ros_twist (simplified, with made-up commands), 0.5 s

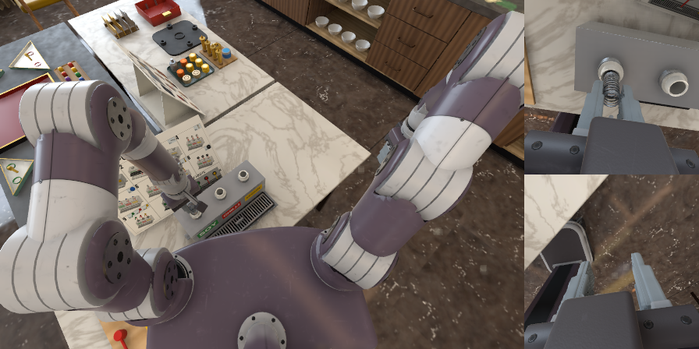R 331 -457 1069, -1 0 -100, 1 -100 0, 48. L 300 172 981, -1 0 -100, 54 -84 -1, 22. Base. Camera 5 -11 1695, 46 -7 -89, -15 -99 0

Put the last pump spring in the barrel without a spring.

right_twist: {linear: {x: 0.000, y: 0.000, z: 0.000}, angular: {x: 0.00, y: 0.00, z: 0.00}}
right_gripper: {position: 0.048}
left_twist: {linear: {x: -0.001, y: -0.001, z: -0.065}, angular: {x: 0.00, y: 0.00, z: 0.00}}
left_gripper: {position: 0.018}
cmd_vel: {linear: {x: 0.000, y: 0.000}, angular: {z: 0.000}}
